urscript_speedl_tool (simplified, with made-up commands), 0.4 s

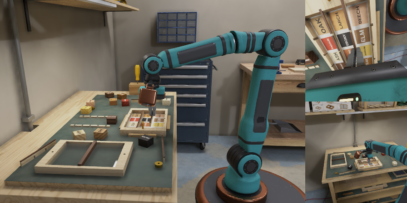R -5 397 1112, 0 100 0, 100 0 -9, 4. Base. Camera 466, 0 29 96, 100 1 0

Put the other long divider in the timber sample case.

speedl(in_tool([0.001, 0.001, 0.042, 0.00, 0.00, 0.00]), a=5)
rq_move(254)
set_base([0.000, 0.000, 0.000])
